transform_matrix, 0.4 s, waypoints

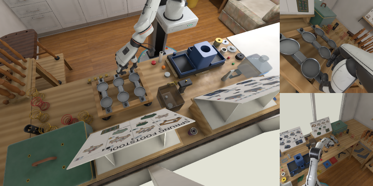R 500 -542 111, -1 1 -100, 20 -98 -1, 13, tips 24 42 154, 24 92 156, 8 61 105, -14 57 94, -30 55 85. Base. Camera 1019 -625 798, -44 13 -89, 33 94 -2
matrix: 0.980 0.196 -0.011 0.500 0.196 -0.980 0.008 -0.542 -0.009 -0.010 -1.000 0.111; gripper: 0.013; thumb: 0.024 0.042 0.154; index: 0.024 0.092 0.156; middle: 0.008 0.061 0.105; ring: -0.014 0.057 0.094; little: -0.030 0.055 0.085
base: 0.000 0.000 0.000

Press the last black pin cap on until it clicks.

matrix: 0.981 0.196 -0.010 0.499 0.196 -0.981 0.008 -0.541 -0.008 -0.010 -1.000 0.096; gripper: 0.014; index: 0.024 0.091 0.156; middle: 0.008 0.062 0.105
base: 0.000 0.001 0.000
